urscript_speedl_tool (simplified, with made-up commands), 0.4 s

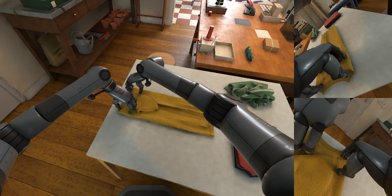R -68 594 518, 1 100 -2, -95 1 30, 44, tips 17 16 123, 26 77 125, 6 77 125, -15 77 121. L -113 588 391, 0 100 -1, -97 0 23, 44, tips 17 -17 124, 26 -77 124, 6 -77 125, -15 -77 121. Base. Head 0 52. Camera 1353, 0 79 62, 100 0 0

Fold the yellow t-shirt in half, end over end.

right: speedl(in_tool([-0.001, 0.000, 0.008, 0.00, 0.00, 0.00]), a=5)
right: rq_move(140)
right: set_thumb([0.000, 0.000, 0.000])
right: set_index([0.000, 0.000, 0.000])
right: set_middle([0.000, 0.000, 0.000])
right: set_ring([0.000, 0.000, 0.000])
left: speedl(in_tool([0.000, 0.000, 0.015, 0.00, 0.00, 0.00]), a=5)
left: rq_move(139)
left: set_thumb([0.000, 0.000, 0.000])
left: set_index([0.000, 0.000, 0.000])
left: set_middle([0.000, 0.000, 0.000])
left: set_ring([0.000, 0.000, 0.000])
set_base([0.000, 0.000, 0.000])
set_head([0.00, 0.00])
